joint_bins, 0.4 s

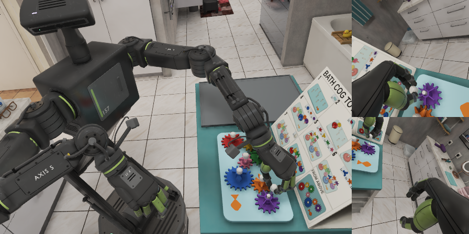R joints 99 72 -84 134 68 -85 69, 411 -268 182, -1 0 -100, 99 -13 -1, 45, tips 15 17 124, 24 76 125, 7 77 125, -10 40 66, -22 39 59. L joints 93 1 -99 49 74 -55 41, 668 -40 100, 0 1 -100, -97 26 0, 11, tips 15 -33 124, 24 -59 125, 7 -59 125, -10 -42 56, -22 -42 51. Torso joints 403. Base. Camera 685 -500 738, -43 64 -64, 88 46 -12

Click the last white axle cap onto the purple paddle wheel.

128 128 128 128 128 128 128 120 128 128 128 128 128 128 128 128 128 128 128 128 128 128 128 125 125 128 123 127 130 127 0 128 128 128 128 128 128 128 128 128 128 128 128 128 128 128 128 128 128 128
